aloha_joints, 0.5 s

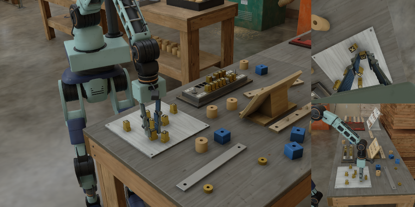R joints -13 50 -5 80 5 50 -5, 610 101 41, 0 0 -100, 20 -98 0, 26. Torso joints 399. Base. Camera 1637 -174 704, -85 24 -47, 31 95 -7
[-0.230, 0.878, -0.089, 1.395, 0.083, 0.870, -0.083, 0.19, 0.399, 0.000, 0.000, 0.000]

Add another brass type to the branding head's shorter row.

[-0.231, 0.876, -0.089, 1.395, 0.083, 0.872, -0.083, 0.08, 0.399, 0.000, 0.000, 0.000]
